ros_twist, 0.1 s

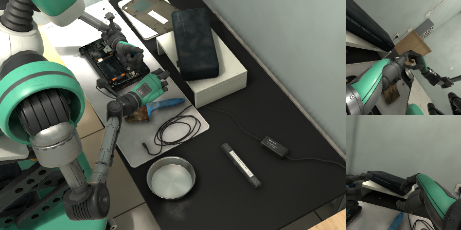R 533 52 146, 57 48 -67, 79 -7 61, 32, tips 15 23 125, 24 70 125, 6 70 125, -10 40 66, -21 39 59. L 474 163 129, -59 -81 2, -81 59 -2, 0, tips 67 -95 80, 23 -42 60, 6 -41 60, -12 -35 47, -29 -43 56. Camera 126 -988 1412, 24 56 -79, 88 -47 -6

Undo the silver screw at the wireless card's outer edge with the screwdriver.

right_twist: {linear: {x: 0.000, y: 0.000, z: 0.000}, angular: {x: 0.00, y: 0.00, z: 0.00}}
right_gripper: {position: 0.032}
right_thumb: {thumb_x: 0.000, thumb_y: 0.000, thumb_z: 0.000}
right_index: {index_x: 0.000, index_y: 0.000, index_z: 0.000}
right_middle: {middle_x: 0.000, middle_y: 0.000, middle_z: 0.000}
right_ring: {ring_x: 0.000, ring_y: 0.000, ring_z: 0.000}
right_little: {little_x: 0.000, little_y: 0.000, little_z: 0.000}
left_twist: {linear: {x: 0.043, y: -0.026, z: -0.001}, angular: {x: 0.02, y: 0.01, z: 0.75}}
left_gripper: {position: 0.000}
left_thumb: {thumb_x: 0.000, thumb_y: 0.000, thumb_z: 0.000}
left_index: {index_x: 0.000, index_y: 0.000, index_z: 0.000}
left_middle: {middle_x: 0.000, middle_y: 0.000, middle_z: 0.000}
left_ring: {ring_x: 0.000, ring_y: 0.000, ring_z: 0.000}
left_little: {little_x: 0.000, little_y: 0.000, little_z: 0.000}
